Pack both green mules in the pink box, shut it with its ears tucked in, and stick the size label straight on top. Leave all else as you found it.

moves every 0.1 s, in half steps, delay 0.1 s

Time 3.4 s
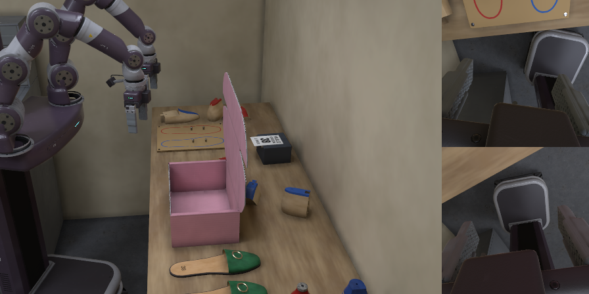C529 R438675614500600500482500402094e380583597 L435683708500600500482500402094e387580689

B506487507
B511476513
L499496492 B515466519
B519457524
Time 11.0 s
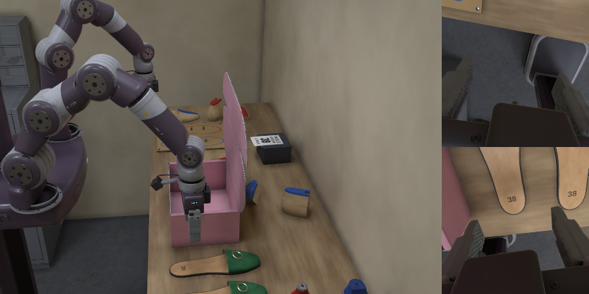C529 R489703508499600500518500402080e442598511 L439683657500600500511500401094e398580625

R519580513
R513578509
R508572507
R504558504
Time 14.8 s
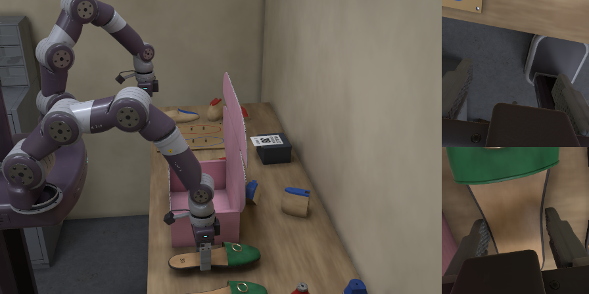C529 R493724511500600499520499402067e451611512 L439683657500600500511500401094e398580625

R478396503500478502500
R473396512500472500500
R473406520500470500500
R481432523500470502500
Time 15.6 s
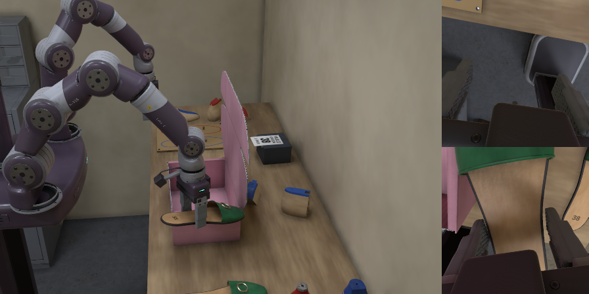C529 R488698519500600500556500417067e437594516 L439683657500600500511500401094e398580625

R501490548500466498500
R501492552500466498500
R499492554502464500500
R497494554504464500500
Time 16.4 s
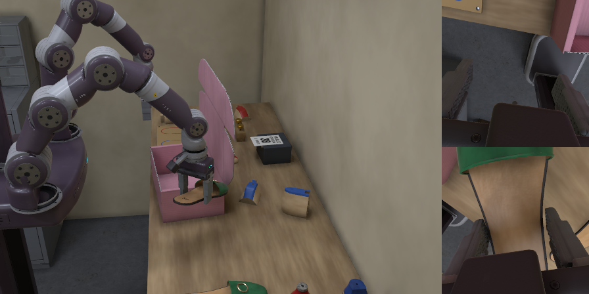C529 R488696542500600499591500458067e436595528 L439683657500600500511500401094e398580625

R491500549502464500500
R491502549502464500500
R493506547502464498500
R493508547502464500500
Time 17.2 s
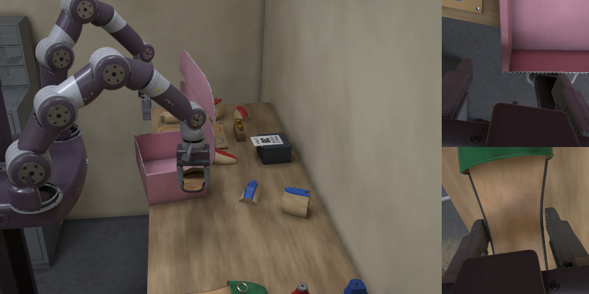C529 R486700561500600499600500507067e437599538 L439683657500600500511500401094e398580625

R493508522502482500500
R495504512502490500500
hold
hold
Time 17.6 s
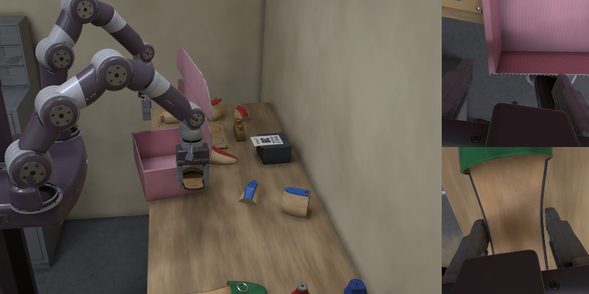C529 R485701565500600500599500516067e437600540 L439683657500600500511500401094e398580625

hold
hold
hold
R500496496
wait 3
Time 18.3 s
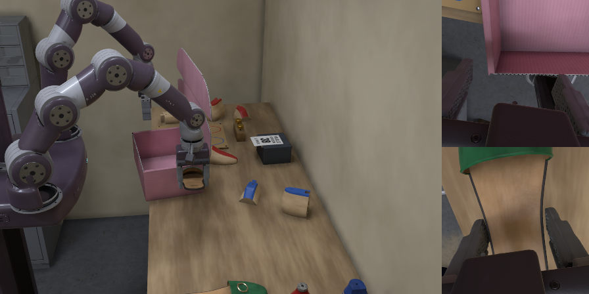C529 R485701564500600500599500516067e437600540 L439683657500600500511500401094e398580625

E508500
E532502
E565503
E594505
E609506
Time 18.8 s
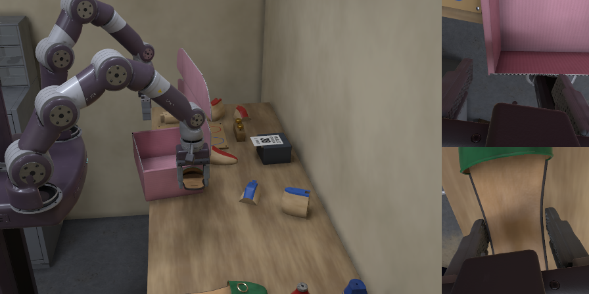C529 R485701564500600500599500516067e437600540 L439683657500600500511500401094e398580625

E605506
E580505
R498498499
hold
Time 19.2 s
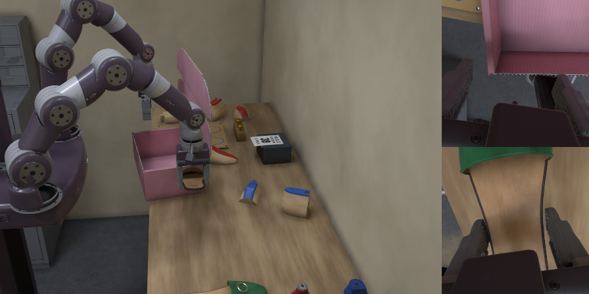C529 R485701564500600500599500515067e437600540 L439683657500600500511500401094e398580625

hold
hold
hold
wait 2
R498496485 L500504504500498500460
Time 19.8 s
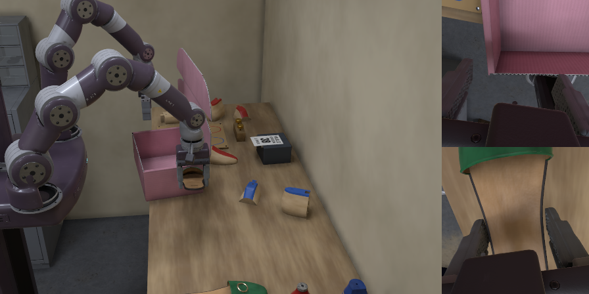C529 R485701564500600500599500516067e437600540 L439683657500600500511500401094e398580625

R500496469 L502510513500496500460
R499496452 L505518519500494500473
R499494441 L509522524500492500500
R499492432 L511526528501490498500
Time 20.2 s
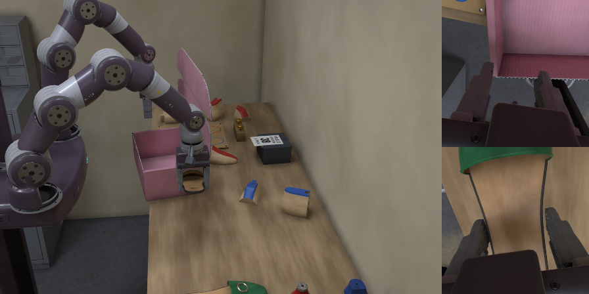C529 R485701557500600500599500516067e437598535 L440686661499600499514499401050e402582629

R500492427 L510526530503490499500
R499494425 L509526527503490499500
R499494425 L509524524501490498500
R498496422 L507522519501490498500
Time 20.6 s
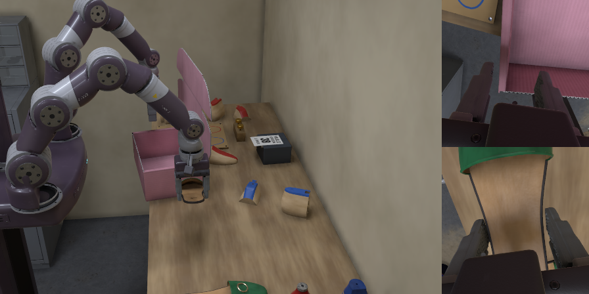C529 R486700542500600501599500516067e436595527 L443692667500600500521500402050e406586635

R500494423498502499500 L505522515502490501500
R500494423 L504520509502492501500
R502492424500504500500 L502518504
R501492426500506500500 L502516501501498498500
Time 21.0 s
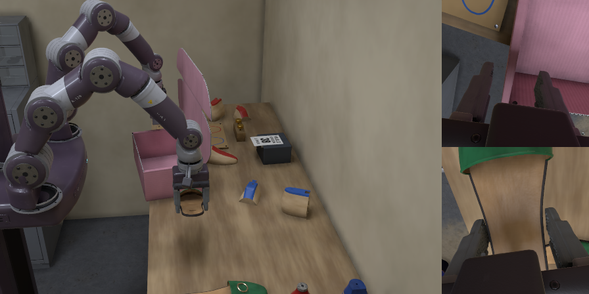C529 R486699526500600500599500515067e436594519 L444697670499600500528500404050e409590638

R501492426500508500500 L502514501
R501492426500508500500 L500514500
R503494427498506499500 L500514500
R501494426498506499500 L499512502
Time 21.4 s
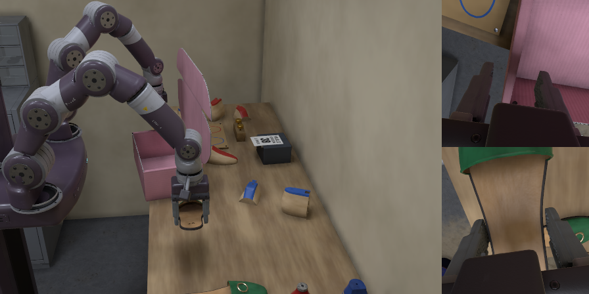C529 R486698511500600501600500509067e436593511 L445701670500600500528500404050e411592639

R500492427500508500500 L499510502
R499492429500508500500 L500508500
R497494435500506500500 L500506500
R498496450500504500500 L498504499
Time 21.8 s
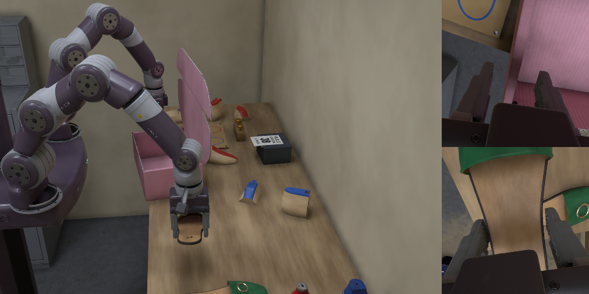C529 R487697496500600501600500504067e435593504 L445703671500600500528500404050e412593640

R500496462498504499500 L498504499
R500496481
R499496495
hold
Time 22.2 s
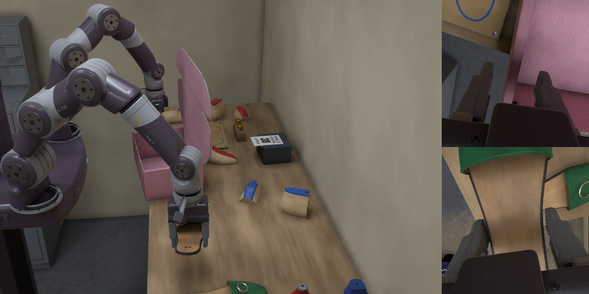C529 R487697489501600500600499502067e435594502 L445704670500600500528500404050e412593641

hold
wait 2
L496498500
L496496500
hold
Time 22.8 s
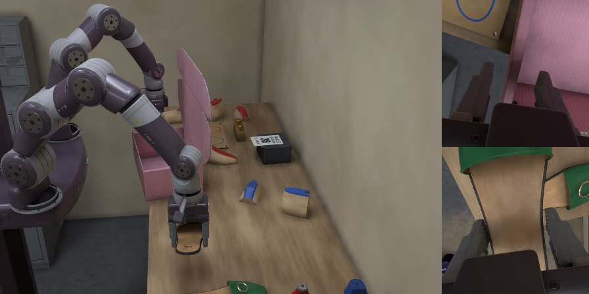C529 R487697489501600500600499502067e435594502 L445704671500600500528500404050e412593640

hold
hold
L498508499500500500480
L498518499
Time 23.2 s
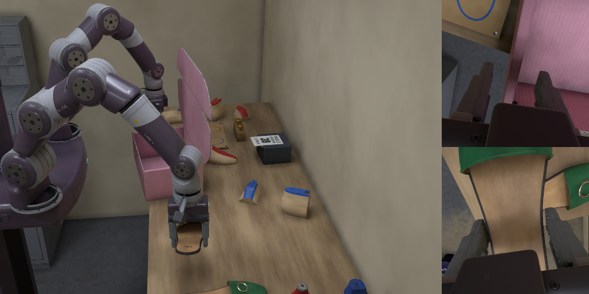C529 R487697489501600500600499502067e435594502 L445704670500600500528500404033e412593641

L500532500
L503540499
L501536498
L498524499
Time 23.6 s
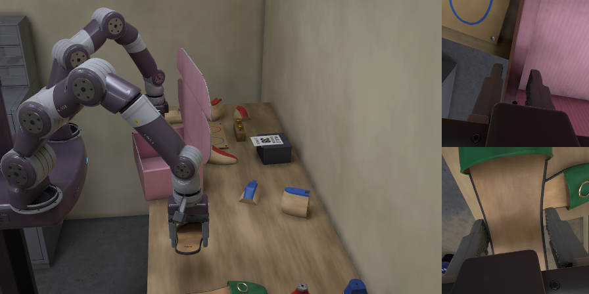C529 R487697490501600500600499502067e435594502 L446712670500600500528500404030e416598643

L497510501
hold
L498498499
hold
L498498499500500500477
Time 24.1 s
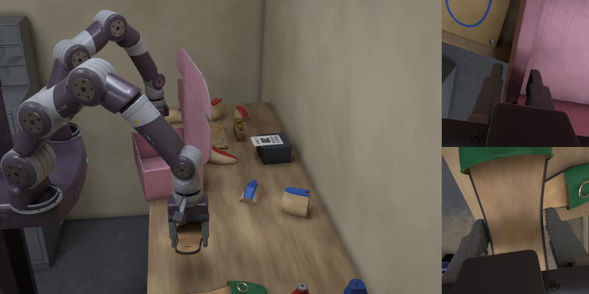C529 R487697490501600500600499502067e435594502 L445713670500600500528500404030e416599644

hold
hold
hold
hold
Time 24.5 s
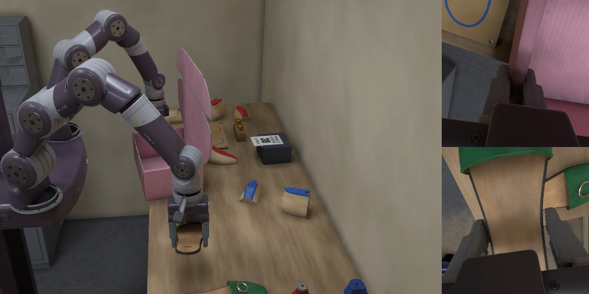C529 R487697490501600500600499502067e435594502 L445713670500600500528500404017e416599644

hold
L501498491500502500500
L503498480
L506500471500504500500
R498498499502500501500 L510500461500506500500
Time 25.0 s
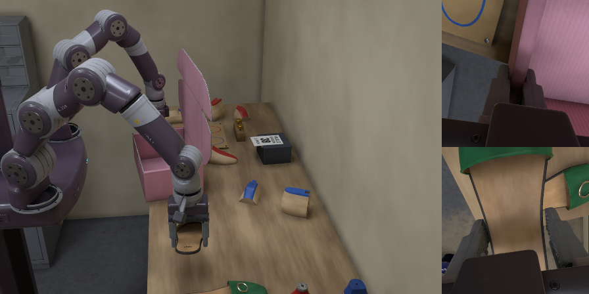C529 R487697490501600499600499502067e435594502 L446713667500600500527500404017e417598642

L509500454500508500500
L509500454500508500500
L510500452500508500500
L511500451500508500500
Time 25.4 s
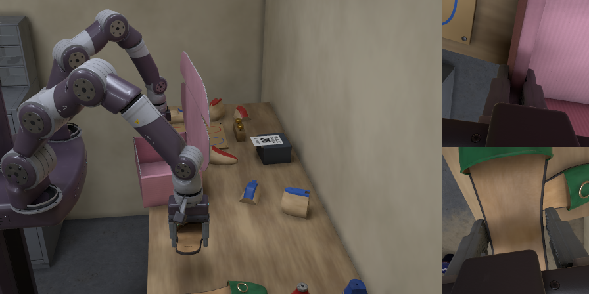C529 R487697490500600500600500502067e436594502 L449713658500600501522501403017e419597637

L511500451
L511500451498506499500
L511500451498506499500
L512500453500506500500
